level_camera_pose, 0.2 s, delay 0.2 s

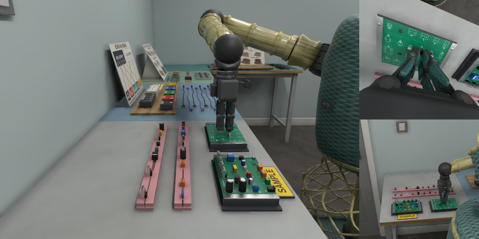R 141 271 748, 0 100 0, 0 0 -100, 8. Camera 327, 0 32 95, 100 1 0
R535568437500600500500500400008

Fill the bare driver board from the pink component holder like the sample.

R535569437500600500502500400000
